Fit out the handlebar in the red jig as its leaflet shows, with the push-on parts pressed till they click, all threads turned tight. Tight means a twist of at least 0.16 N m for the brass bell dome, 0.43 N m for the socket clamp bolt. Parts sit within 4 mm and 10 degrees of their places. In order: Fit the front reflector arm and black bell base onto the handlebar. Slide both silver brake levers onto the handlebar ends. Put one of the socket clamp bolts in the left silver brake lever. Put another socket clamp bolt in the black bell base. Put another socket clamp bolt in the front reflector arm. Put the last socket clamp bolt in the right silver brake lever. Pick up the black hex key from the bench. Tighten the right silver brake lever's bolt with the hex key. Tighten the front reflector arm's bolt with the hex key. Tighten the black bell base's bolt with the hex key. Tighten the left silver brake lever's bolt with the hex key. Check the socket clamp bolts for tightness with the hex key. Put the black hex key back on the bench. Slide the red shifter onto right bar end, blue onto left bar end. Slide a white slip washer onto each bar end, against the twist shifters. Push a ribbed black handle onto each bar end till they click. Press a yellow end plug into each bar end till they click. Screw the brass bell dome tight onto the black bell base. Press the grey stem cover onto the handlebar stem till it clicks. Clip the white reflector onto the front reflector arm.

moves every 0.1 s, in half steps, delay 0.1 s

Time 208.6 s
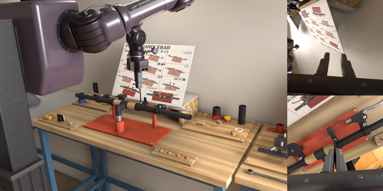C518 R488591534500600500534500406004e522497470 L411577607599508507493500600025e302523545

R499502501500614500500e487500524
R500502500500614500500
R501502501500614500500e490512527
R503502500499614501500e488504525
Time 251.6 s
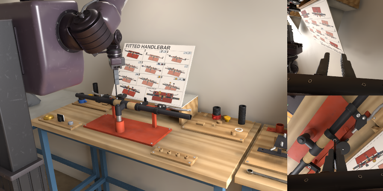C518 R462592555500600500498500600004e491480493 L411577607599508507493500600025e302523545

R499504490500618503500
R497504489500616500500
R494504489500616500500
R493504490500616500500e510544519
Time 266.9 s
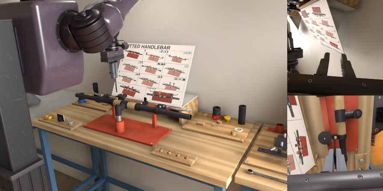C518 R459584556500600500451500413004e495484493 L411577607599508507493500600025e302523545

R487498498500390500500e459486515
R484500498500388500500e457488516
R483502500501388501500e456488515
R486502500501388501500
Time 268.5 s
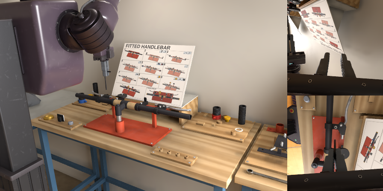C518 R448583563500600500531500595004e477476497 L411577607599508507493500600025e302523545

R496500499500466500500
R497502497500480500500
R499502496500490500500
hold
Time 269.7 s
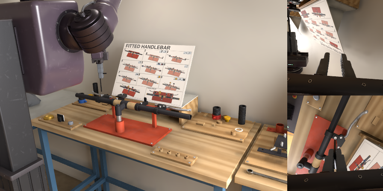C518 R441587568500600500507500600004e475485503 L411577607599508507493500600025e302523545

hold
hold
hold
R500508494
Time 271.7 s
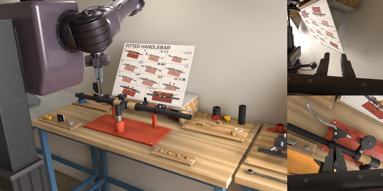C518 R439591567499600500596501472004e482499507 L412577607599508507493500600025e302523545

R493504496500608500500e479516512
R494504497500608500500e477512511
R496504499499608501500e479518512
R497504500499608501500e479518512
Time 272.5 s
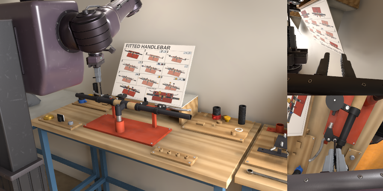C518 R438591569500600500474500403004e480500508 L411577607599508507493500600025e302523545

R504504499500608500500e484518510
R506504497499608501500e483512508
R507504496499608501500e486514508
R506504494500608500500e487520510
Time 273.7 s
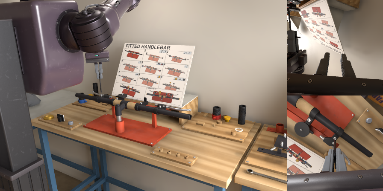C518 R439587570500600500403500477004e478496507 L411577607599508507493500600025e302523545

R496504490500386500500e469492505
R496504490500388500500e467488504
R497502489500388500500e467486501
R497502486500386500500e475494503
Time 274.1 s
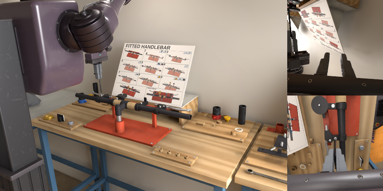C518 R438588570500600500455500411004e475489505 L412577607599508507493500600025e302523545

R499502484500386500500e484506507
R503502486500386500500e491512508
R504504487500386500500e494516508
R503504489500386500500e493516510
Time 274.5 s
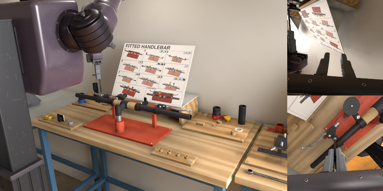C518 R438588568500600500549500413004e473485504 L411577607599508507493500600025e302523545

R504502490500386500500e493516510
R506500489500386500500e494514508
R507502490500386500500e494514508
R507502493500386500500e493516510
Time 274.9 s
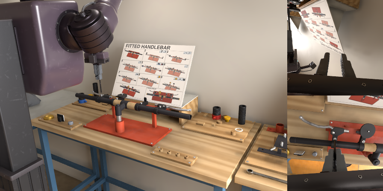C518 R439588567500600500598500481004e474484503 L411577607599508507493500600025e302523545

R507502496500386500500e491518511
R507502496500386500500e490518513
R506502497500386500500e490518513
R506504497499386501500e489520514
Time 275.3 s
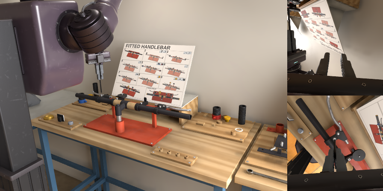C518 R441588567500600500577500563004e475484503 L411577607599508507493500600025e302523545

R504504499499386501500e487522515
R503502500500386500500e488524517
R500502500500386500500e490530518
R499502499500394500500e486526517
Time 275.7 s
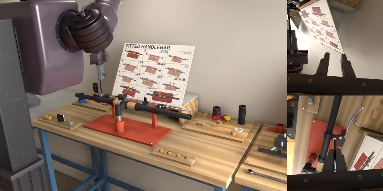C518 R441588569500600500502500600004e475485503 L411577607599508507493500600025e302523545

R500504497500434500500
R501502496500476500500
hold
hold
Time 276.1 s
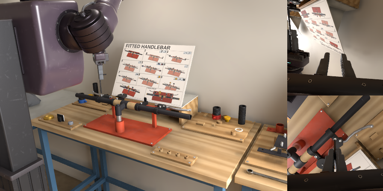C518 R441588569500600500471500596004e474485504 L411577607599508507493500600025e302523545

R502508493
R500514494
R500518494
R500518494e494538520
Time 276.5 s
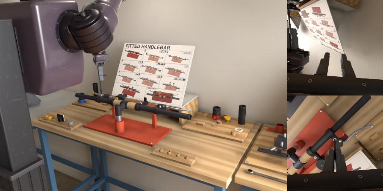C518 R441590569500600500472500596004e474486504 L411577607599508507493500600025e302523545

hold
R502504493
hold
hold
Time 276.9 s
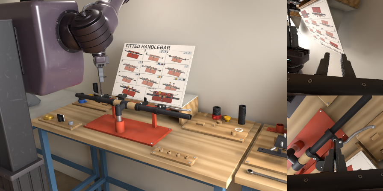C518 R441592569500600500472500596004e475488505 L411577607599508507493500600025e302523545

hold
hold
R502504493
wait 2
R502504490500550500500
R502504487500598500500
R500504486500614500500
R500504486499616501500
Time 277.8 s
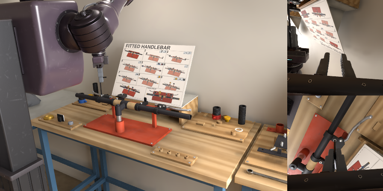C518 R441592568500600501518499598004e479493506 L411577607599508507493500600025e302523545

R499504487499618501500
R496504487497616500500
R494504489499616499500e491536514
R493504490500618500500e486520511
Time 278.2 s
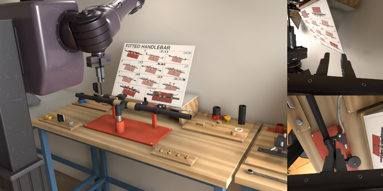C518 R441592567500600500588500548004e483499507 L412577607599508507493500600025e302523545

R493504493500616500500e481512510
R493504493500616500500e477510511
R493504496500616500500e476512512
R494504497499616501500e479518512
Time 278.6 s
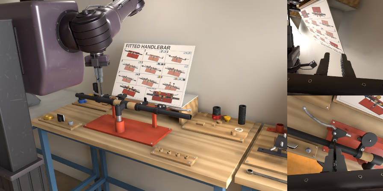C518 R439592567500600500593500462004e481499507 L411577607599508507493500600025e302523545

R496504499499616501500e479518512
R496504499500616500500e477514511
R497504500500616500500e479518512
R500504500500616500500e480516511
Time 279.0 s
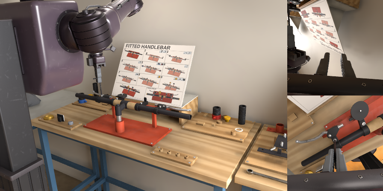C518 R438592568500600500530500405004e480500508 L411577607599508507493500600025e302523545

R500504500500616500500e479512510
R503504500500616500500e480516511
R504504499500616500500e484518510
R506504497500616500500e481514510
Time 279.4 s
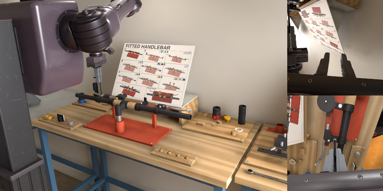C518 R438592569500600500445500416004e480500508 L411577607599508507493500600025e302523545

R507504496500616500500e483512508
R507504496500618500500e483518511
R509504494499618499500e484518510
R507504493499608501500e489518508
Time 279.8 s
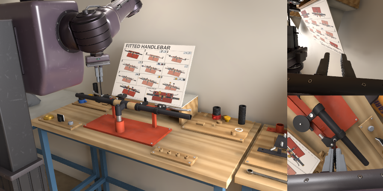C518 R440592570500600500401500490004e480501508 L411577607599508507493500600025e302523545

R507494493500560500500e486512508
R503484494500502500500
R499480496500444500500
R494484494500404500500
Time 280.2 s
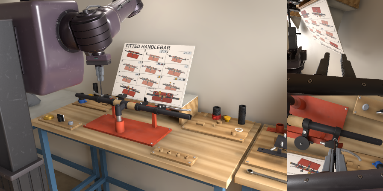C518 R441589570500600500402500517004e480499507 L412577607599508507493500600025e302523545

R492492491500388500500
R493500490500388500500
R496504490500386500500
R497502489500386500500
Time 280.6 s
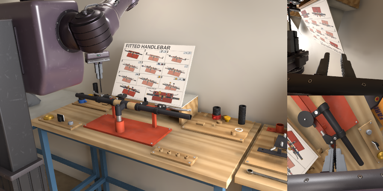C518 R439588570500600500421500438004e477492506 L411577607599508507493500600025e302523545

R496502487500386500500e466482500
R497502486500386500500e467484501
R500502486500386500500e479498504
R502502487500386500500e489512508
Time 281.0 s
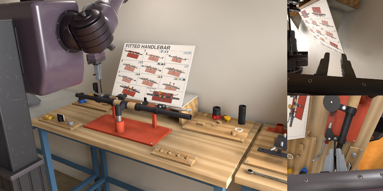C518 R438588569500600500497500400004e473486504 L411577607599508507493500600025e302523545

R503504489500388500500e493516510
R503504489501388501500e494514508
R506504489500386500500e494516508
R506502489500386500500e493516510
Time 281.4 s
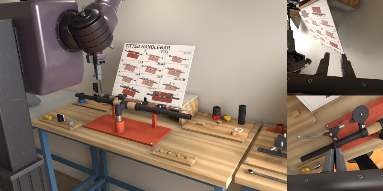C518 R439588567500600500574500433004e474485503 L412577607599508507493500600025e302523545

R506500492500386500500e493514510
R507502493500386500500e491516511
R507502496500386500500e491518511
R507502496500386500500e491518511
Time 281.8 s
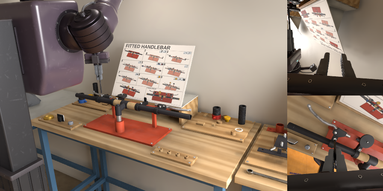C518 R440588567500600500599500514004e475485503 L411577607599508507493500600025e302523545

R506502497500386500500e490518513
R506504497500386500500e489518514
R504504499500386500500e487522515
R503502500500386500500e488526517
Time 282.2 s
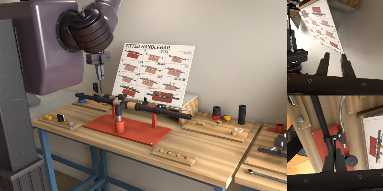C518 R441589568500600500553500585004e475484503 L411577607599508507493500600025e302523545

R500502500500386500500e490530518
R500502500500394500500e490530518
R500502497500434500500
R500502494500476500500
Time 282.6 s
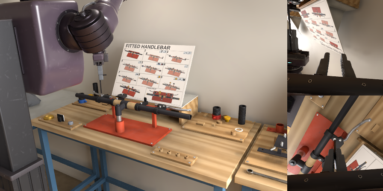C518 R441589569500600500482500598004e475486504 L411577607599508507493500600025e302523545

hold
hold
R502508493
R502514493
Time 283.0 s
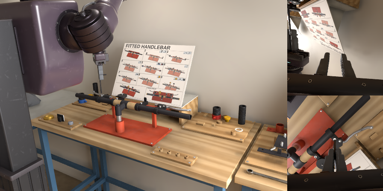C518 R441589569500600500472499596004e475486504 L411577607599508507493500600025e302523545

R502518493
R503516494
R500510494
hold
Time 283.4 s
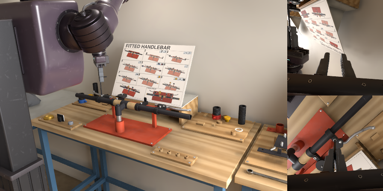C518 R442592569499600500472500596004e475487504 L411577607599508507493500600025e302523545

hold
R502504490499550499500
R502504487497598500500
R502504487499614501500
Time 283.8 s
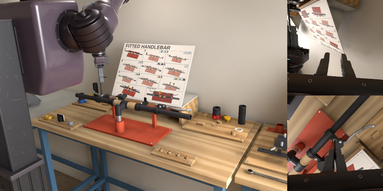C518 R441592569500600500486500599004e476489505 L411577607599508507493500600025e302523545

R499504487500616500500
R497504486500618500500
R496504487500616500500
R494504489500616500500e497540514
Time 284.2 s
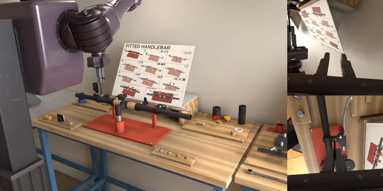C518 R441592567500600500575500566004e482498507 L412577607599508507493500600025e302523545

R493504490500616500500e484522513
R493504493500616500500e480516511
R493504493500616500500e477512511
R493504496500616500500e477512511
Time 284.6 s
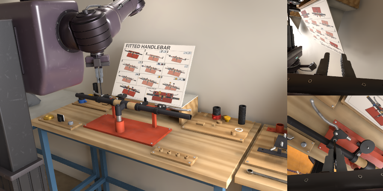C518 R440592567500600500599500484004e482499507 L411577607599508507493500600025e302523545

R494504497499616501500e479516512
R496504499499616501500e479516512
R496504499500616500500e477514511
R497504500500616500500e477514511
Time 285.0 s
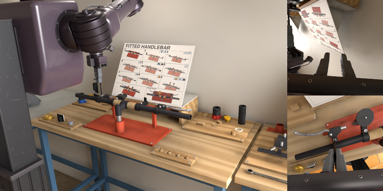C518 R438592568500600500550500413004e481500508 L411577607599508507493500600025e302523545

R500504500500616500500e479518512
R500504500500618500500e477512511
R503504500500618500500e480516511
R504504499500616500500e483520511
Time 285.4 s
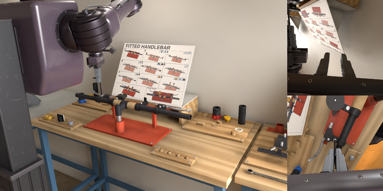C518 R438592569500600500475500403004e480500508 L411577607599508507493500600025e302523545

R506504497499616499500e481516510
R506504497499616499500e483516508
R507504496500616500500e486516508
R507504493500616500500e486514508
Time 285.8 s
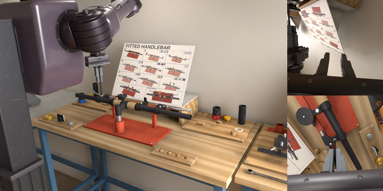C518 R439592570500600500409500458004e479501508 L411577607599508507493500600025e302523545

R507502493500606500500e489518508
R504494493500560500500e486514508
R503484494500502500500
R499480496500446500500
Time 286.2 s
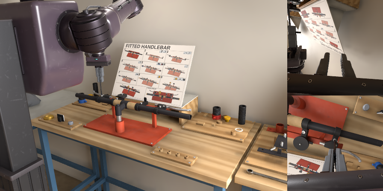C518 R440592570500600500404500526004e481501508 L412577607599508507493500600025e302523545

R494484494500406500500
R493492490500388500500
R493500490500386500500
R496504490500386500500
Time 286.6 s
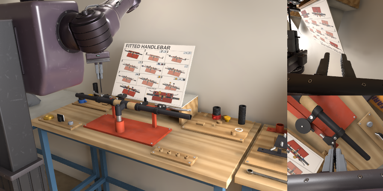C518 R439588570500600500410500456004e478494507 L411577607599508507493500600025e302523545

R497502489500386500500
R497502489500386500500e465480501
R499502487500386500500e465482501
R500502486500388500500e479498504
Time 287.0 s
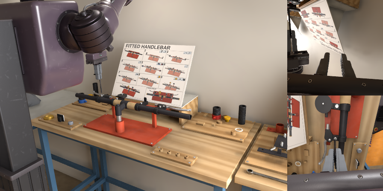C518 R439588569500600500465500406004e474489505 L412577607599508507493500600025e302523545

R500504486500386500500e489512508
R502504487500386500500e493516510
R506502489500386500500e494516508
R506502489500386500500e494516508
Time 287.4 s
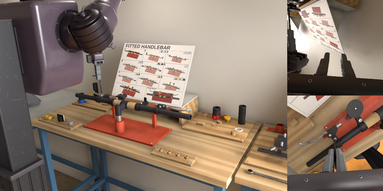C518 R439588568500600500558500419004e474485504 L411577607599508507493500600025e302523545

R506502489500386500500e496516510
R506502492500386500500e494516511
R507502493500388500500e491516511
R507504496500386500500e490516510
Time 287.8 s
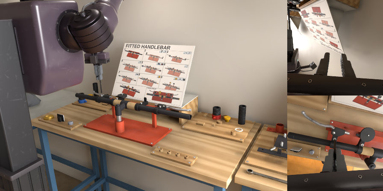C518 R440588567500600500598500482004e475485503 L411577607599508507493500600025e302523545

R507502496500386500500e493520513
R506502497500386500500e490518513
R506502497499386501500e489520514
R504502499500386500500e486520514
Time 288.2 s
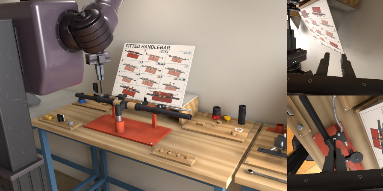C518 R441589567500600500570500571004e475485503 L412577607599508507493500600025e302523545

R501502499500386500500e487522515
R500502500500386500500e488528517
R500502500499394501500e490530518
R500504497500434500500
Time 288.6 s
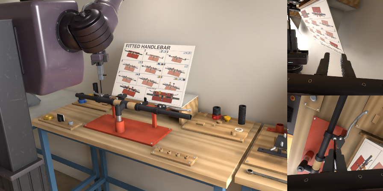C518 R442589569500600500491500600004e475486504 L411577607599508507493500600025e302523545

R500502494500478500500
R502502493
R502502493500500500500
hold
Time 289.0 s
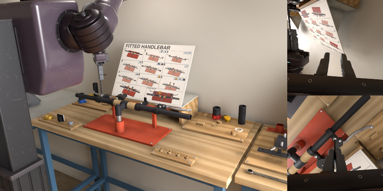C518 R442589569500600500472500596004e475486504 L411577607599508507493500600025e302523545

hold
R500508494
R500514494
R500516494
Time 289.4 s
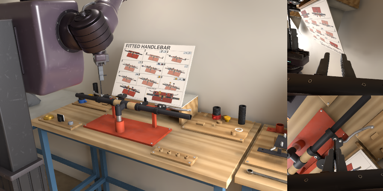C518 R442590569500600500472500596004e475486504 L411577607599508507493500600025e302523545

R500516494
hold
R502506493
R502504493
hold
